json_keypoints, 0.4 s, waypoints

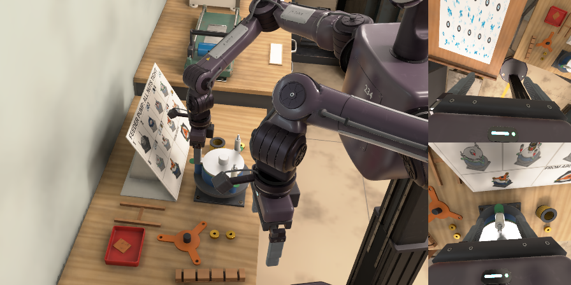R 450 -347 150, 0 0 -100, -25 -97 0, 71. L 415 298 541, 0 0 -100, 0 -100 0, 110. Base. Camera 611 836 1245, -13 -74 -66, -99 14 4
{"right": {"points": [450.2, -346.8, 269.7, 461.7, -303.1, 149.5, 438.4, -391.4, 149.9]}, "left": {"points": [415.4, 297.4, 661.2, 415.2, 232.5, 541.2, 415.2, 362.5, 541.3]}, "base": [0.0, 0.0, 0.000]}

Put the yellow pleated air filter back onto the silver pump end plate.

{"right": {"points": [450.4, -347.4, 279.7, 462.2, -302.9, 159.7, 437.9, -391.7, 159.7]}, "left": {"points": [414.7, 297.4, 661.5, 414.5, 232.5, 541.4, 414.5, 362.5, 541.5]}, "base": [0.1, 0.3, 0.000]}
